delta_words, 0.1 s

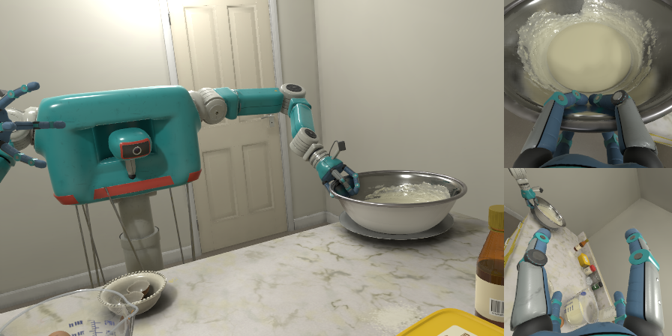R -410 40 725, 99 7 -10, -9 -10 -99, 126, tips 0 -73 123, 72 0 123, 0 72 123, -72 0 123. L 245 327 1022, 50 63 -59, -26 -54 -80, 7, tips 0 10 119, 9 0 119, 0 -10 119, -10 0 119. Camera 393, -2 22 98, 100 10 0

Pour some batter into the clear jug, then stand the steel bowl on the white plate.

R left 1 L left 1 up 2 tipnear 3 tipright 2 close 7t500483487i473500476m500528476r528500476
